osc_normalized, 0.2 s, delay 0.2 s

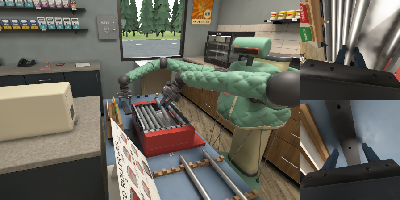R 891 -350 32, 0 1 -100, -100 -7 0, 70. L 718 61 180, 55 -5 -83, -83 9 -56, 24. Base. Camera 1038 899 613, -25 -88 -40, -96 28 0

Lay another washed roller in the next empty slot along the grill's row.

[0.000, 0.000, 0.000, 0.000, 0.000, 0.000, -0.27, -0.001, -0.012, -0.030, -0.003, -0.010, 0.031, 1.00, 0.000, 0.000, 0.000]
